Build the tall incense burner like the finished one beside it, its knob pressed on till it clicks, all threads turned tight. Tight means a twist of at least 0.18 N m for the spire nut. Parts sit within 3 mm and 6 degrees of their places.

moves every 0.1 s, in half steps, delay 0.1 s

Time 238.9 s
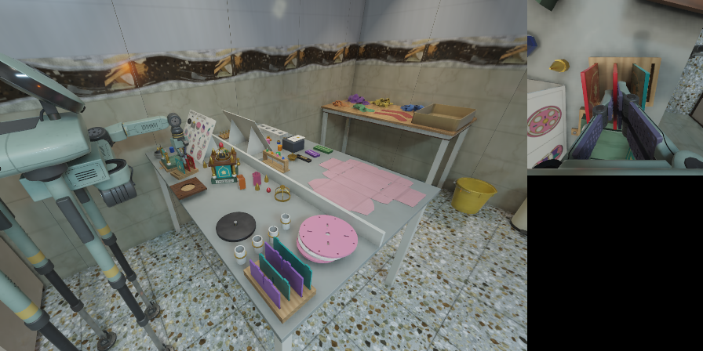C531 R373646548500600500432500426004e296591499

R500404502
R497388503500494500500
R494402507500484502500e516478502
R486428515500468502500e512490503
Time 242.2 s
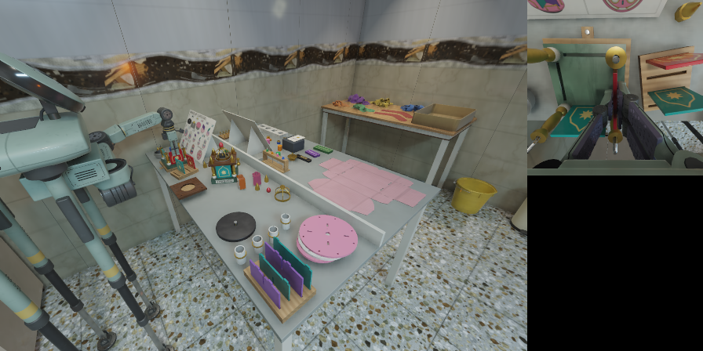C531 R353642567500600500560500420004e294596500

hold
hold
R500498500502500500512
hold
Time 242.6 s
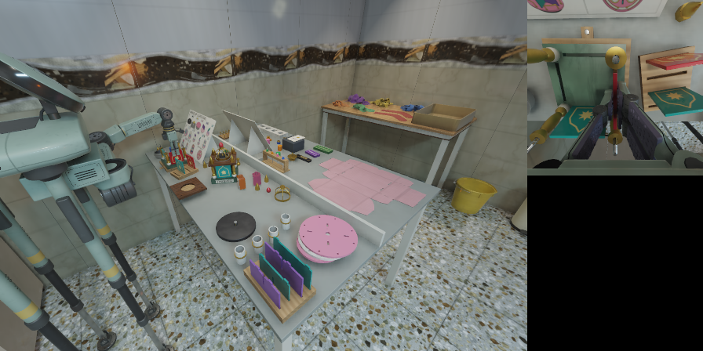C531 R353642567500600500560500420004e294596500

hold
hold
hold
hold
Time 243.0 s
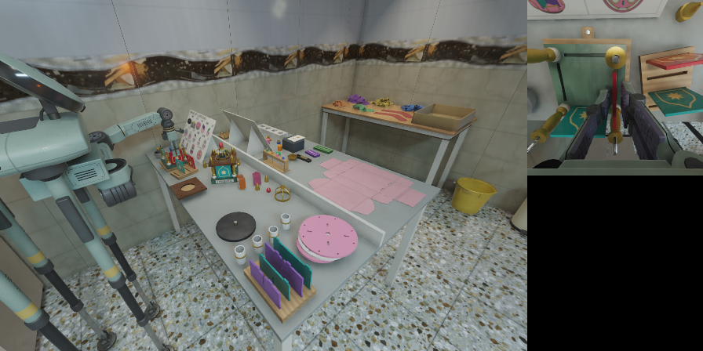C531 R353642567500600501560501420018e294596500

R500476498500502500500
R501432496500504500500
R504412491500512500500
R511430482500526500500
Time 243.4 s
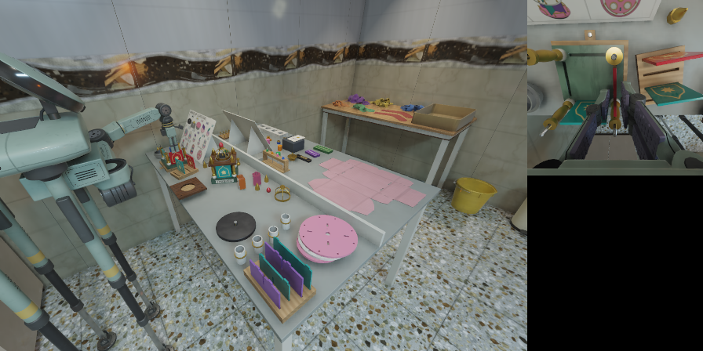C531 R353633567500600501558501419018e295593499

R515464475498542500500
R519490466498556500500
R520504460500562500500
R521508458500564502500
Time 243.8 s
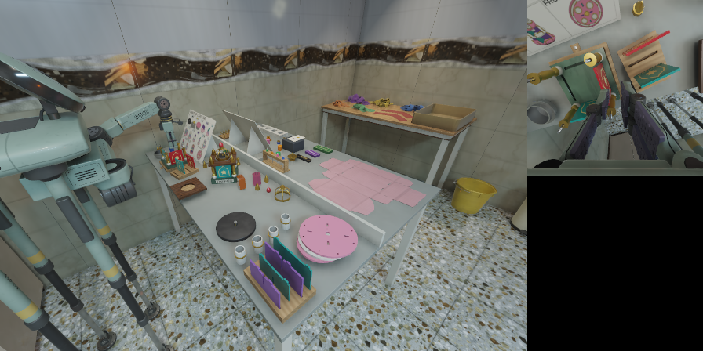C531 R357626560500600501527500404018e296590499

R523510456500566502500e489492487
R523510458498564500500e491488487
R521508458498564500500
R523508458498566500500
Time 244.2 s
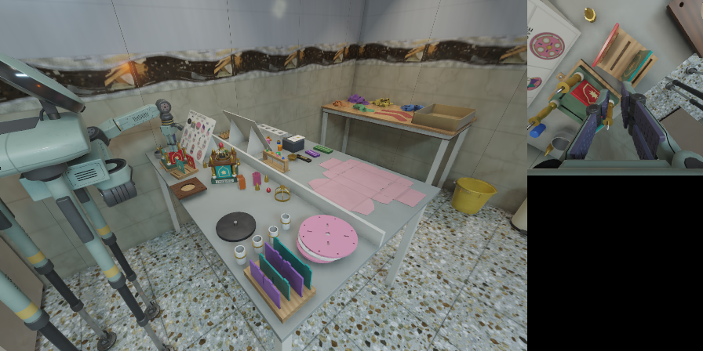C531 R361628551500600501479500402018e293589496

R522510460500560500500
R519516464500556500500e493500494
R515520473498544500500e494490490
R508520484498524500500e497496495
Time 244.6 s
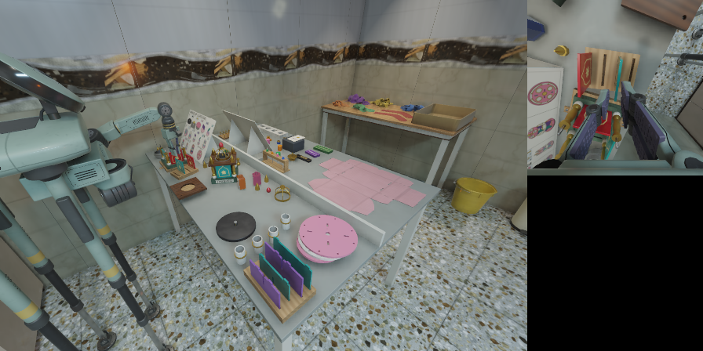C531 R366631543500600501439501421018e292592496

R504518491498512500500
hold
hold
R500500500500500500500
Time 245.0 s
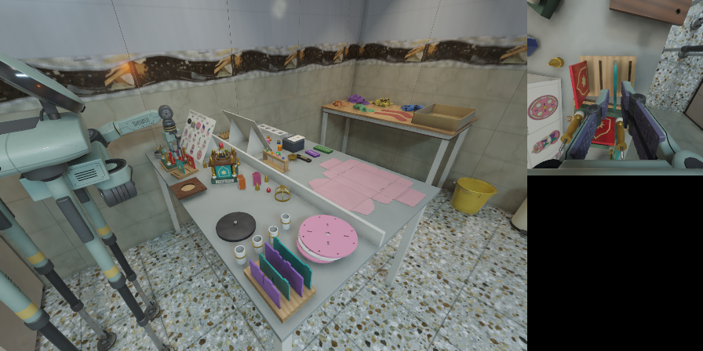C531 R367633541500600500433500426018e291592495

hold
R500514500
R500536500
R500550500
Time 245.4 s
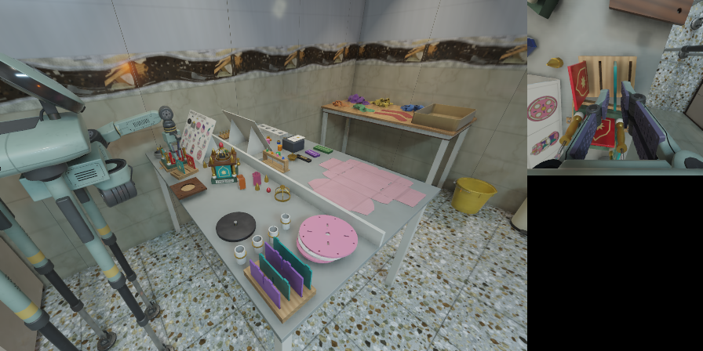C531 R367636541500600500433500426018e291592496

R500548500
R500536500
R500522500
R500510500500502500482
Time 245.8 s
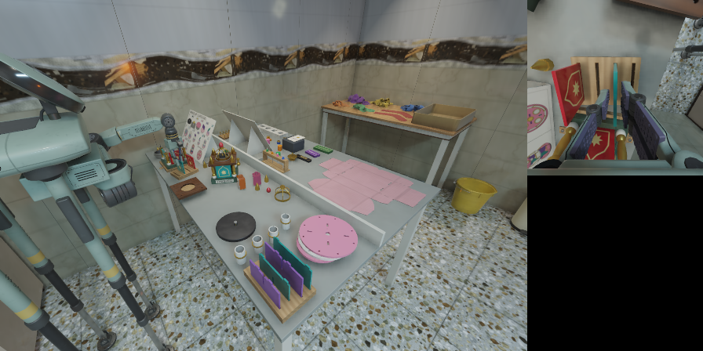C531 R367645541500600500433500426018e289597496

R500504500
R500502500
R500502500
hold
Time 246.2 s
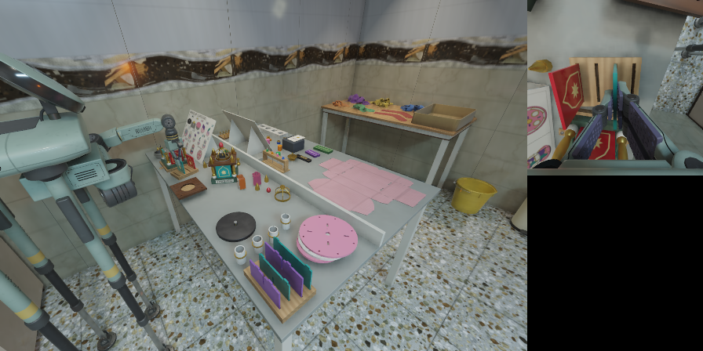C531 R367646541500600500432500427005e289598496

hold
hold
hold
R500456500
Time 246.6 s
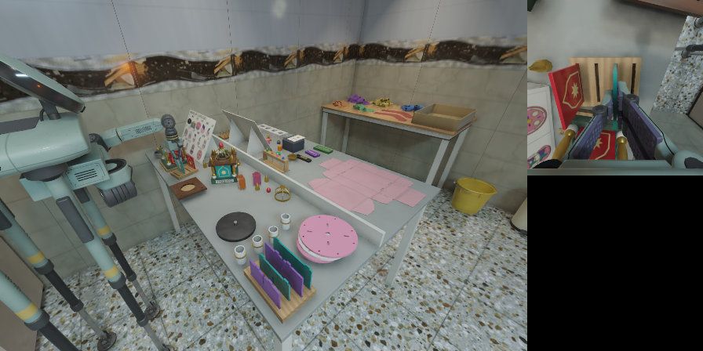C531 R367646541500600500432500427004e289598496

R500410500
R500388502
R498394510
R494414532500502500500
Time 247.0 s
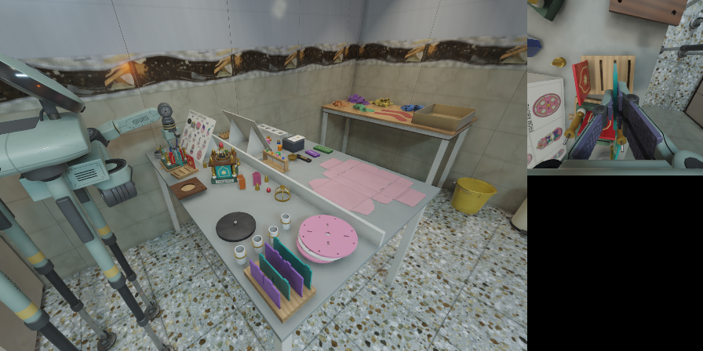C531 R366630541500600500432500427004e291591495

R488436555500506500500
R482452578502510500500
R477466593502512500500
R474472603502512500500
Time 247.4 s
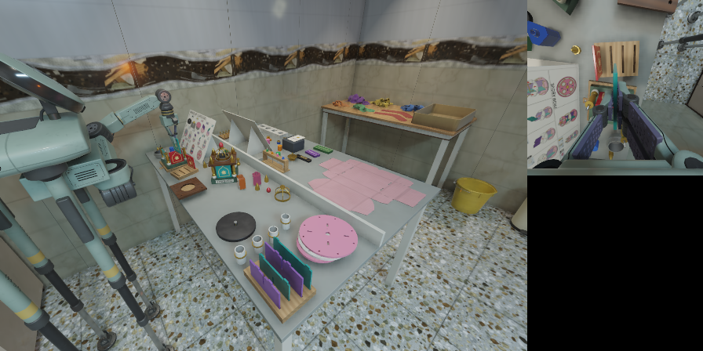C531 R363614555500600499428500431004e299585498

R474474603502510500500
R474474603504510501500
R475482599504512501500
R480506580504510501500
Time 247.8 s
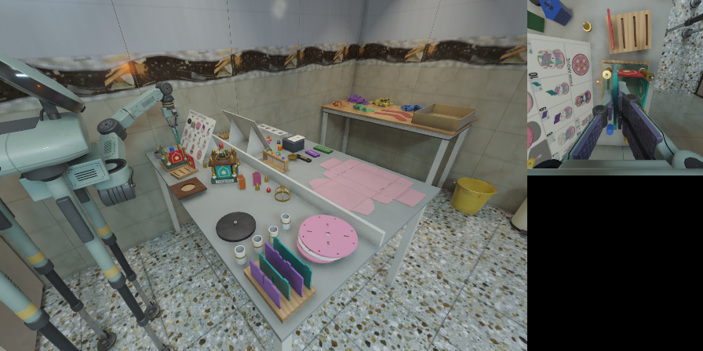C531 R358608577501600499423500437004e312583505

R486528554503506503500
R492538531
R497536512
R500524502
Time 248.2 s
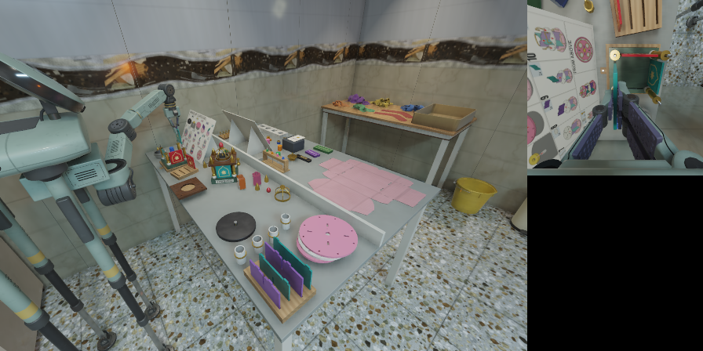C531 R356614587500600500420500440004e321585510

R500508500500500498500
R500500500
hold
R500504500
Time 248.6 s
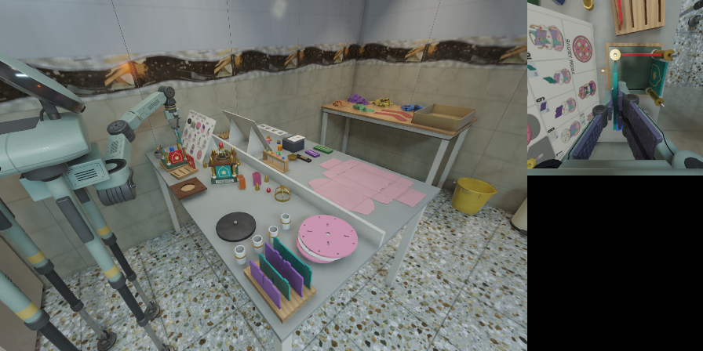C531 R356616587501600500420501440004e319587510

R502530500
R500558500500500502500
R500572500
R500574500
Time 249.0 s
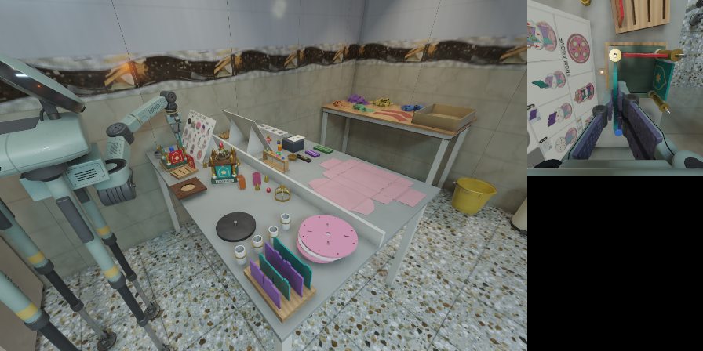C531 R356624587500600500420500440004e317590510

R500568500
R498562500
R500544500
R500530500
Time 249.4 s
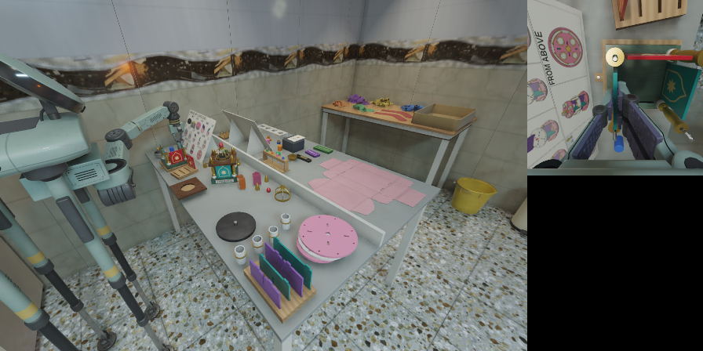C531 R356639587500600500420500440004e312597511

R500516500
R500510500
hold
hold
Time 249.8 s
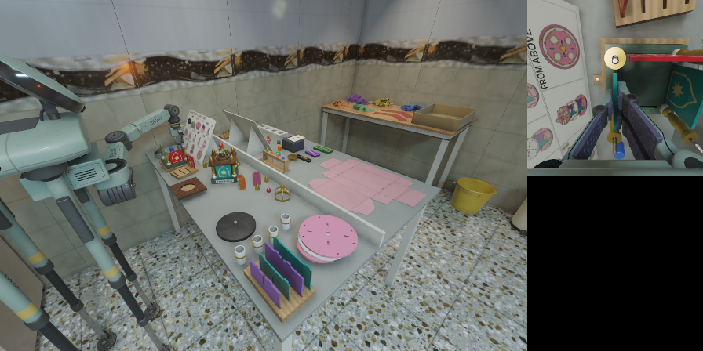C531 R356642587500600500420500440004e311600511

hold
hold
hold
R500498500
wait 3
R500500500500500500512
hold
hold
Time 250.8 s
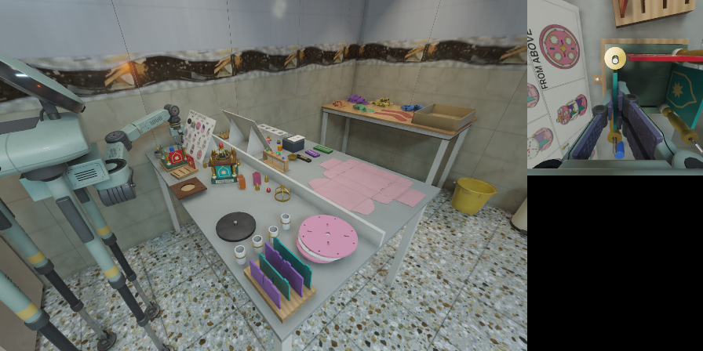C531 R356642587500600500420500440005e311600511

hold
hold
hold
R500472500
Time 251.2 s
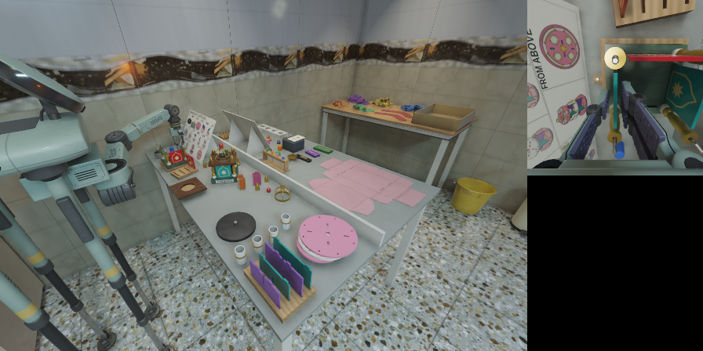C531 R356642587500600500420500440018e311600511

R500422500
R504394493
R513402483500498500500
R528440464500494500500
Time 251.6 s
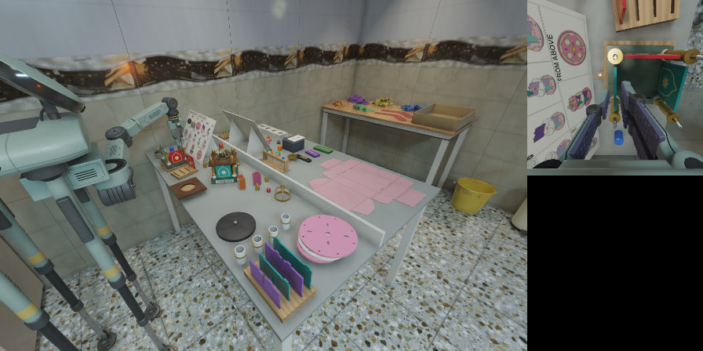C531 R356628586500600500420500440018e314593510

R544482439500488500500
R556512417498486500500
R564530409498484500500
R566540411498484500500
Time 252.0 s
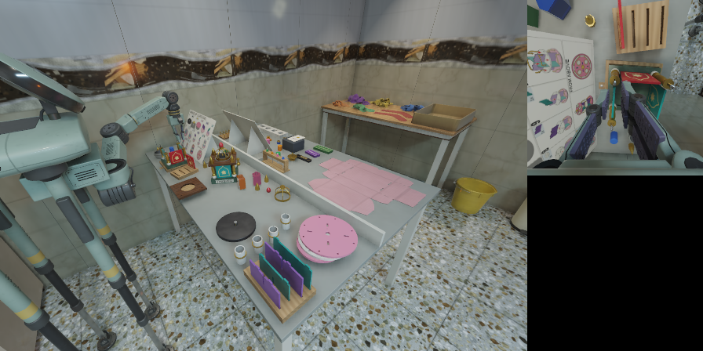C531 R365622574500600501425500434018e311589507

R560544416498486500500
R545542437498490500500
R529536460498494500500
R513526481499496498500
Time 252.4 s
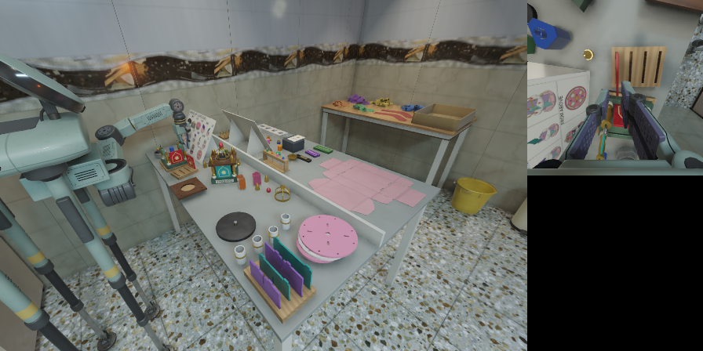C531 R377630557499600501432500427018e306591506

R504512493
hold
hold
hold
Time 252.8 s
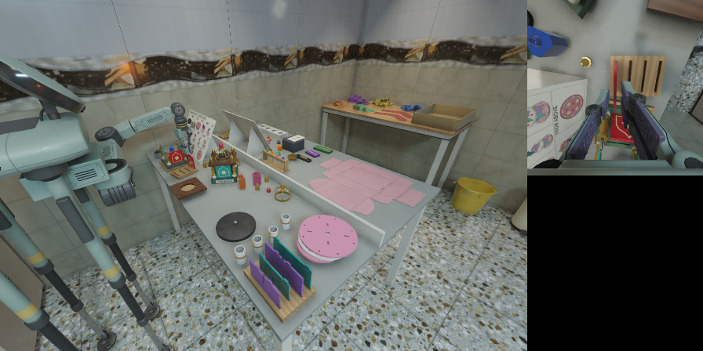C531 R379633554500600501433500426018e305593506

R500524500
R500548498500502500500
R500554500
R500544500
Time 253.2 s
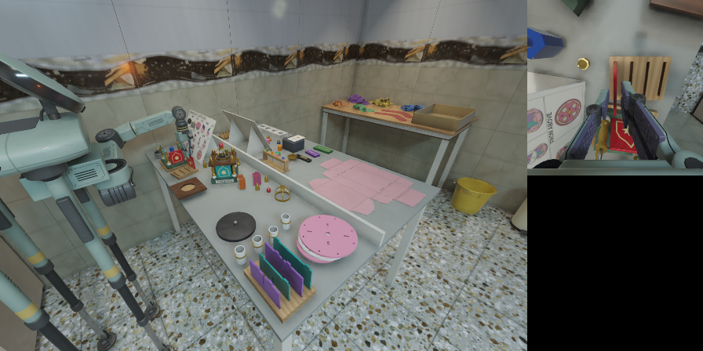C531 R379640554500600500432500426018e304596506

R500528500
R500516500500500500482
R500508500
R500504500
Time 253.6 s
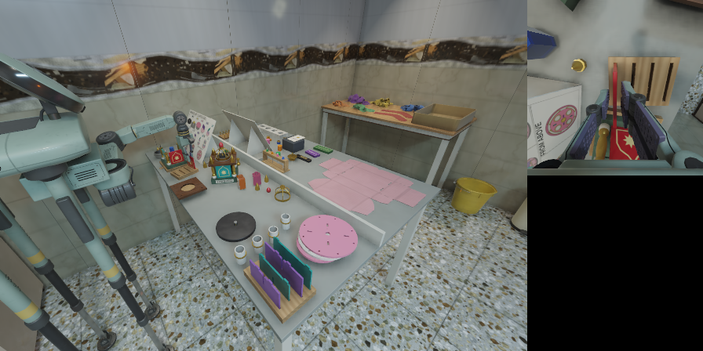C531 R379645554500600500432500426018e303599506

hold
hold
hold
hold
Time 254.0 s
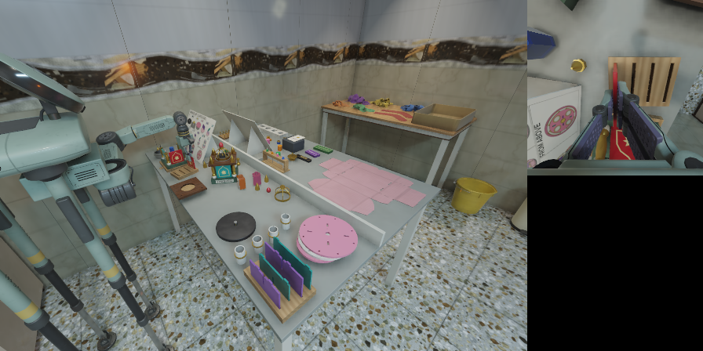C531 R379646554500600500432500426005e303599507

hold
R500450500
R500400500
R495382503500494500500
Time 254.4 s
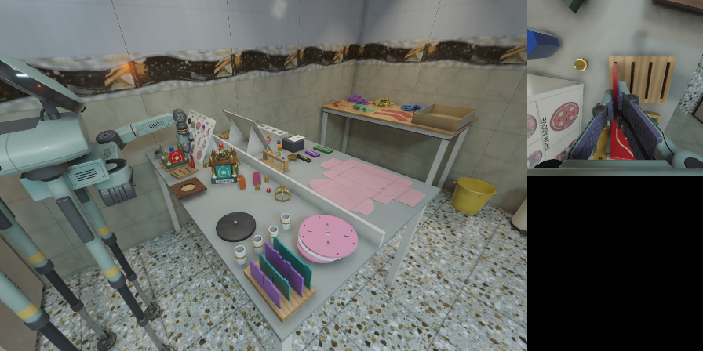C531 R379639555500600500432500426004e303597506

R485398509502484500500
R468418519506468501500
R454438528508452500500
R446450534509444498500
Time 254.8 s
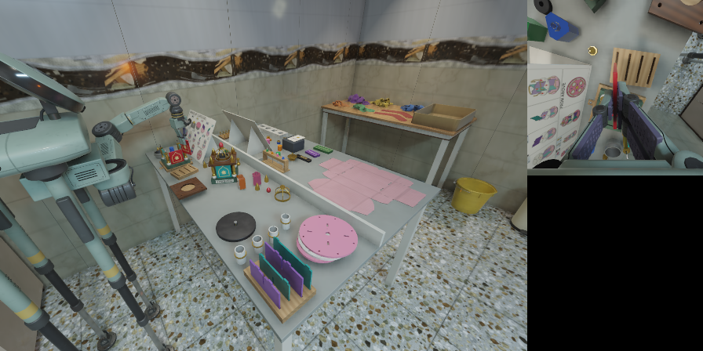C531 R375620557500600502442502418004e306586504

R441458537511440497500e485490486
R436462542511436497500e484500490
R432468547507436496500e493502496
R432478555501438496500e506498501
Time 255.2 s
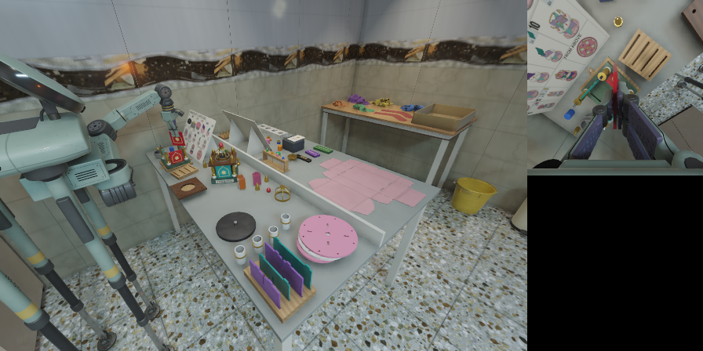C531 R361609566500600510490510401004e303583500

R431490563497438495500
R429498571493438496500
R429506571490440498500
R437522562490448498500
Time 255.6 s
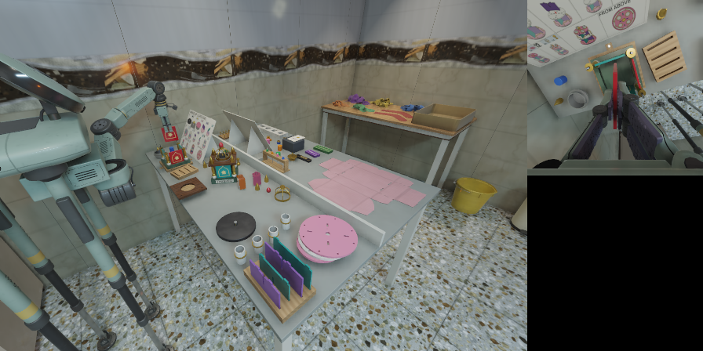C531 R347607578500600506531506405004e307582502

R450534551494458499500
R471538532498474501500
R488534515500490502500
R497520505500498502500
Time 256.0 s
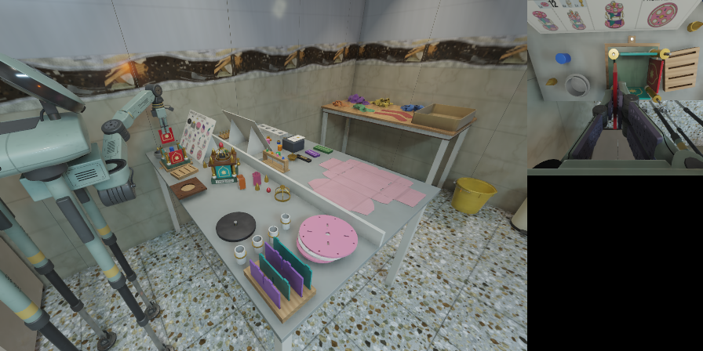C531 R336614589500600500560500420004e315585507

R500506500
R502500499
hold
R500504500
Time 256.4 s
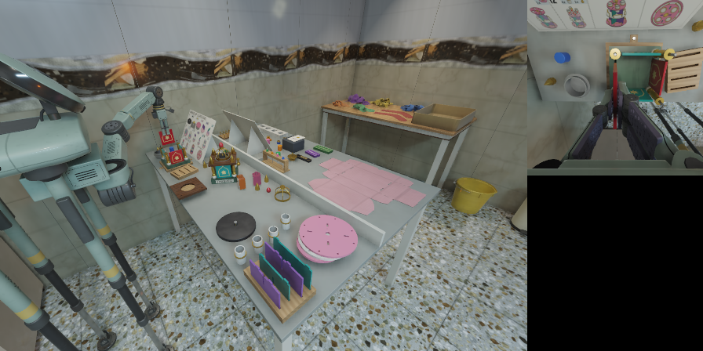C531 R336615589499600500560501420004e314586508

R500530500
R500558500
R498574500500500498500
R500576500
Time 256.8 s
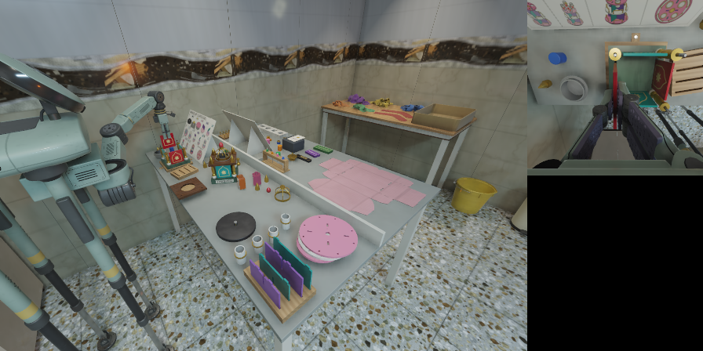C531 R336624589499600500560501420004e311589507

R500570500
R500558500
R500544500
R500532500
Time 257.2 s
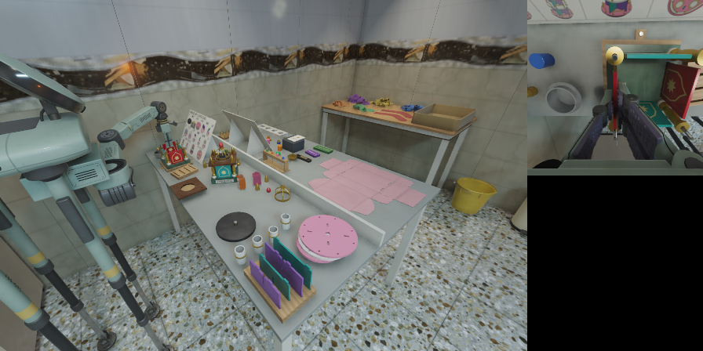C531 R336638589500600500560501420004e305597507

R500518500
R500510500
R500504500
hold
